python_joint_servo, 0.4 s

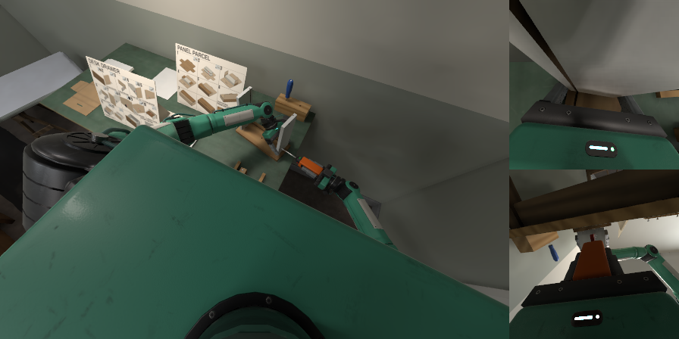R joints 20 22 -47 65 138 -51 62, 548 -20 45, 20 98 -5, -98 20 0, 42. L joints 38 30 -56 71 90 -68 -82, 589 129 46, -12 -64 -76, -98 20 0, 90. Torso joints 785. Base. Head 28 65. Camera 108 28 774, 37 20 -91, 48 -88 0
right.servo_j([0.344, 0.377, -0.822, 1.143, 2.403, -0.886, 1.087])
right.gripper.move(0.042)
left.servo_j([0.669, 0.531, -0.982, 1.241, 1.568, -1.179, -1.438])
left.gripper.move(0.090)
torso.move(0.785)
base.move(0.000, 0.000, 0.000)
head.move(0.495, 1.130)

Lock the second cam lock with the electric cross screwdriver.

right.servo_j([0.357, 0.359, -0.842, 1.144, 2.381, -0.850, 1.110])
right.gripper.move(0.032)
left.servo_j([0.666, 0.523, -0.985, 1.240, 1.564, -1.172, -1.434])
left.gripper.move(0.080)
head.move(0.498, 1.128)
